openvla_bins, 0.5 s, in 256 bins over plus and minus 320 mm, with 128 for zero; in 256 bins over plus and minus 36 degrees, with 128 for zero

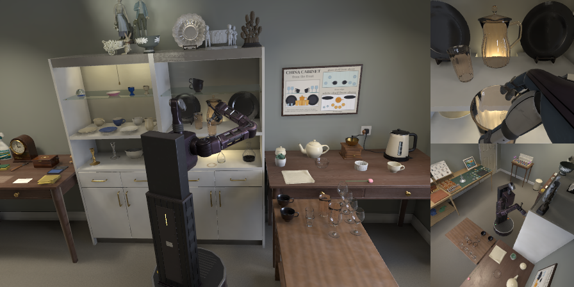R -25 -164 2142, -54 65 54, 43 -34 84, 66, tips 13 -1 105, 17 79 106, 3 77 106, -11 73 102, -23 75 92. Base. Camera 1790, -6 -94 -35

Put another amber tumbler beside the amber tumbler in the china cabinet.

124 123 143 128 128 128 161 128 128 128 128 128 128 128 128 128 128 128 128 128 128 128 128 128 128
